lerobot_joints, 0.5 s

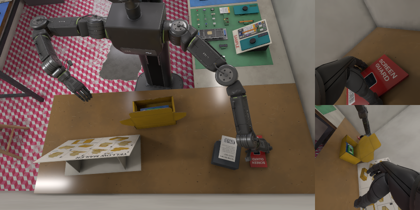R joints 119 91 -112 132 112 -48 -38, 400 -235 198, 26 12 -96, 33 92 20, 72, tips 12 -3 104, 18 81 106, 3 82 105, -11 82 102, -23 82 89. L joints 83 56 -116 40 70 -63 99, 520 669 10, 7 3 -100, 16 -99 -2, 81, tips 12 11 103, 17 -87 105, 4 -92 104, -11 -88 102, -24 -86 87. Torso joints 661. Base. Camera 750 307 1089, -35 -16 -92, -17 98 -11
{"right_j1.pos": 118.9, "right_j2.pos": 91.1, "right_j3.pos": -112.3, "right_j4.pos": 131.7, "right_j5.pos": 111.6, "right_j6.pos": -47.8, "right_j7.pos": -38.4, "right_grip.pos": 89, "right_thumb_x.pos": 12.4, "right_thumb_y.pos": -3.0, "right_thumb_z.pos": 104.5, "right_index_x.pos": 17.9, "right_index_y.pos": 81.3, "right_index_z.pos": 105.6, "right_middle_x.pos": 3.3, "right_middle_y.pos": 81.7, "right_middle_z.pos": 105.3, "right_ring_x.pos": -10.7, "right_ring_y.pos": 82.2, "right_ring_z.pos": 102.5, "right_little_x.pos": -23.1, "right_little_y.pos": 82.0, "right_little_z.pos": 88.9, "left_j1.pos": 83.3, "left_j2.pos": 56.0, "left_j3.pos": -115.6, "left_j4.pos": 40.4, "left_j5.pos": 70.1, "left_j6.pos": -62.9, "left_j7.pos": 99.5, "left_grip.pos": 100, "left_thumb_x.pos": 12.4, "left_thumb_y.pos": 10.9, "left_thumb_z.pos": 103.1, "left_index_x.pos": 17.4, "left_index_y.pos": -87.3, "left_index_z.pos": 104.6, "left_middle_x.pos": 3.6, "left_middle_y.pos": -92.0, "left_middle_z.pos": 104.4, "left_ring_x.pos": -10.7, "left_ring_y.pos": -87.7, "left_ring_z.pos": 102.2, "left_little_x.pos": -23.7, "left_little_y.pos": -85.6, "left_little_z.pos": 87.0, "t1.pos": 660.9, "forward.pos": 0.0, "left.pos": 0.0, "turn_left.pos": 0.0}

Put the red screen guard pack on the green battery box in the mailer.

{"right_j1.pos": 118.9, "right_j2.pos": 91.0, "right_j3.pos": -112.3, "right_j4.pos": 131.7, "right_j5.pos": 111.6, "right_j6.pos": -47.8, "right_j7.pos": -38.3, "right_grip.pos": 89, "right_thumb_x.pos": 12.3, "right_thumb_y.pos": -2.7, "right_thumb_z.pos": 104.5, "right_index_x.pos": 17.8, "right_index_y.pos": 81.5, "right_index_z.pos": 105.6, "right_middle_x.pos": 3.3, "right_middle_y.pos": 82.1, "right_middle_z.pos": 105.3, "right_ring_x.pos": -10.7, "right_ring_y.pos": 82.4, "right_ring_z.pos": 102.4, "right_little_x.pos": -23.2, "right_little_y.pos": 82.1, "right_little_z.pos": 88.9, "left_j1.pos": 83.2, "left_j2.pos": 55.8, "left_j3.pos": -115.5, "left_j4.pos": 40.1, "left_j5.pos": 70.3, "left_j6.pos": -62.8, "left_j7.pos": 99.3, "left_grip.pos": 82, "left_thumb_x.pos": 12.5, "left_thumb_y.pos": 7.4, "left_thumb_z.pos": 103.9, "left_index_x.pos": 17.3, "left_index_y.pos": -80.8, "left_index_z.pos": 105.5, "left_middle_x.pos": 3.6, "left_middle_y.pos": -83.1, "left_middle_z.pos": 105.5, "left_ring_x.pos": -10.7, "left_ring_y.pos": -78.3, "left_ring_z.pos": 102.0, "left_little_x.pos": -23.7, "left_little_y.pos": -83.0, "left_little_z.pos": 88.9, "t1.pos": 660.8, "forward.pos": -0.1, "left.pos": -0.1, "turn_left.pos": 0.0}
